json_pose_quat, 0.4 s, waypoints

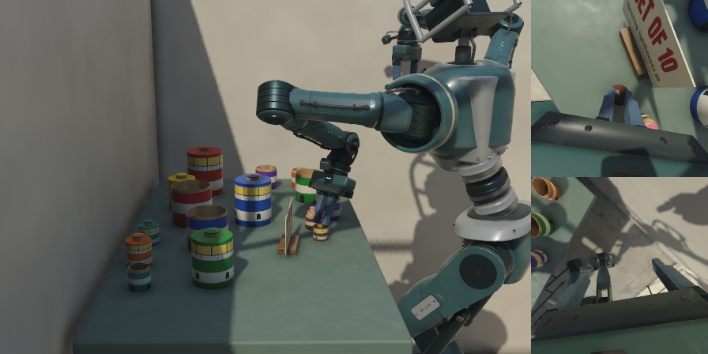R 339 -340 335, 0 0 -100, 0 -100 0, 110. L 274 248 50, 4 44 -90, 100 -9 0, 17. Base. Camera -565 1591 602, 58 -77 -27, -80 -60 0
{"right": {"position": [0.339, -0.340, 0.335], "rotation": [0.000, -1.000, 0.000, 0.000], "gripper": 0.110}, "left": {"position": [0.274, 0.248, 0.050], "rotation": [0.152, -0.718, -0.658, -0.167], "gripper": 0.017}, "base": [0.000, 0.000, 0.000]}

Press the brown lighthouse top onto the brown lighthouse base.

{"left": {"position": [0.275, 0.247, 0.071], "gripper": 0.000}}
